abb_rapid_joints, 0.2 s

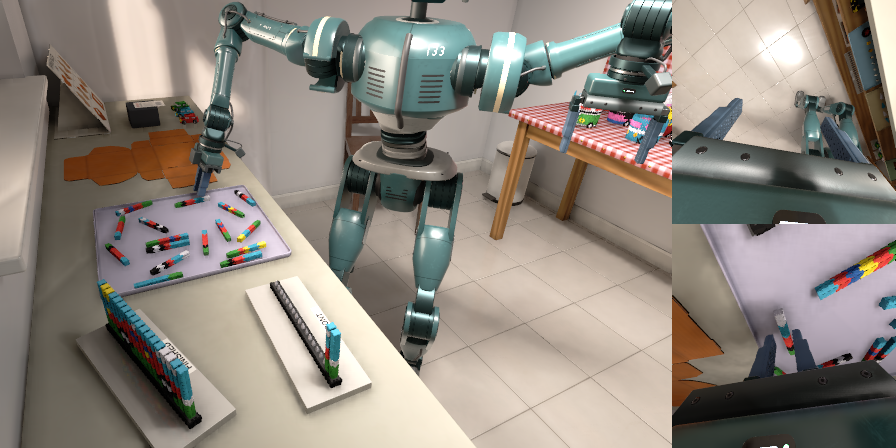R joints 62 114 -111 123 -137 36 -104, 211 -529 43, 27 -21 -94, 64 77 1, 24. L joints -1 116 14 112 119 -92 26, 348 391 361, 0 0 -100, 0 -100 0, 110. Torso joints 385. Base. Camera 1187 164 628, -82 -24 -51, -31 95 4
T_ROB_R: MoveAbsJ [62.2,114.1,-111.3,123.2,-136.8,36.2,-104.3], vmax, fine, tool0;
T_ROB_R: g_MoveTo 24.3;
T_ROB_L: MoveAbsJ [-0.5,116.0,14.1,111.9,119.0,-91.8,25.8], vmax, fine, tool0;
T_ROB_L: g_MoveTo 110.0;
Set_torso [385.0];
Set_base [0.0,0.0,0.0];

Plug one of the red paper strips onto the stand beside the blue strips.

T_ROB_R: MoveAbsJ [62.5,112.1,-112.9,121.2,-138.9,34.9,-103.4], vmax, fine, tool0;
T_ROB_L: MoveAbsJ [-0.7,116.1,14.2,111.9,119.1,-91.7,25.8], vmax, fine, tool0;
Set_base [-0.1,0.1,0.0];
